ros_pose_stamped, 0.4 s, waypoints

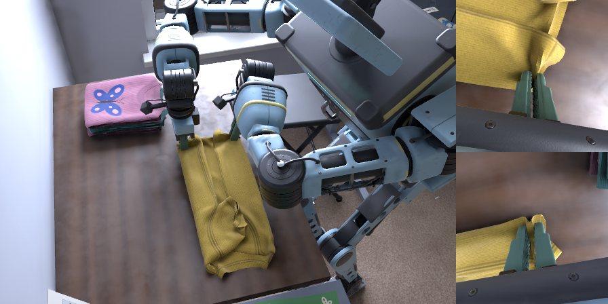R 466 -202 17, 1 1 -100, -26 -97 -1, 9. L 331 -164 17, 25 -7 -97, -27 -96 0, 5. Base. Camera 779 606 985, -32 -57 -76, -88 48 0
right_pose: {position: {x: 0.4658, y: -0.2018, z: 0.0168}, orientation: {x: -0.991, y: 0.131, z: -0.005, w: 0.003}}
right_gripper: {position: 0.0090}
left_pose: {position: {x: 0.3308, y: -0.1636, z: 0.0175}, orientation: {x: 0.982, y: -0.133, z: 0.131, w: 0.018}}
left_gripper: {position: 0.0048}
base: {forward: 0.0000, left: 0.0000, turn_left: 0.000}

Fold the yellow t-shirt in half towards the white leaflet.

right_pose: {position: {x: 0.4663, y: -0.2009, z: 0.0189}, orientation: {x: -0.991, y: 0.132, z: -0.004, w: 0.003}}
right_gripper: {position: 0.0079}
left_pose: {position: {x: 0.3318, y: -0.1615, z: 0.0195}, orientation: {x: 0.982, y: -0.132, z: 0.131, w: 0.020}}
left_gripper: {position: 0.0000}
base: {forward: 0.0000, left: -0.0001, turn_left: 0.000}
